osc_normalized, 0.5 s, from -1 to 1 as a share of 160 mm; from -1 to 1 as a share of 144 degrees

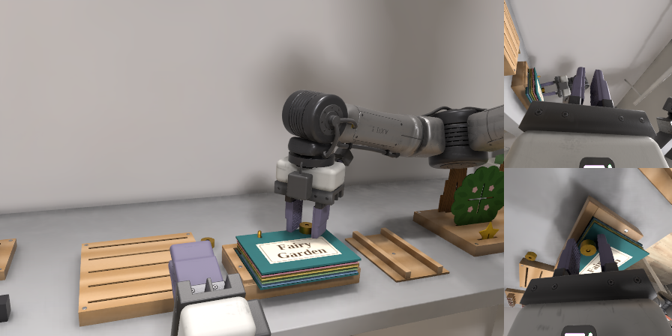R 462 -158 63, -1 0 -100, -100 -7 1, 32. L 434 146 135, 73 -53 42, -34 25 91, 13. Base. Camera 181 430 343, 53 -80 -28, -83 -56 4

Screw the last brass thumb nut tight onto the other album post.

[0.001, -0.001, -0.001, 0.000, 0.000, 0.427, 0.33, 0.000, 0.000, 0.000, 0.000, 0.000, 0.000, 0.72, 0.000, 0.000, 0.000]
